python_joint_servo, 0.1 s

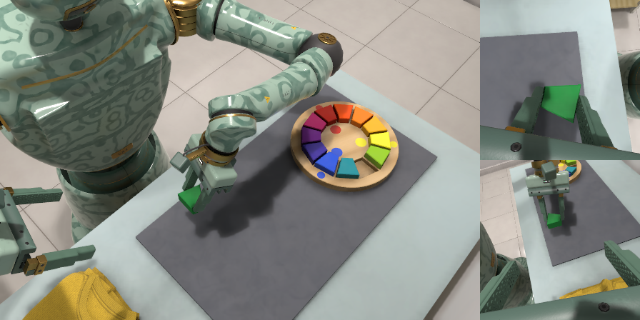R joints 72 54 -12 124 -100 112 -57, 444 -187 1012, 8 77 -63, 100 -6 5, 110. L joints 100 33 -74 120 124 -95 11, 448 26 855, -9 -41 -91, -98 22 -1, 43. Torso joints 141. Base. Camera 825 -171 1600, -43 36 -83, 64 77 0
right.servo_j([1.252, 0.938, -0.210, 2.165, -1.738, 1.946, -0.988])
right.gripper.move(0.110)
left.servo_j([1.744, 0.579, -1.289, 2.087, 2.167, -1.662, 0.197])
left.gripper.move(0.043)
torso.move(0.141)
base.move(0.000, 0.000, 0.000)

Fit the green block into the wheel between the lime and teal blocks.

right.servo_j([1.253, 0.938, -0.211, 2.165, -1.739, 1.947, -0.988])
left.servo_j([1.784, 0.638, -1.294, 2.119, 2.154, -1.640, 0.327])
left.gripper.move(0.035)
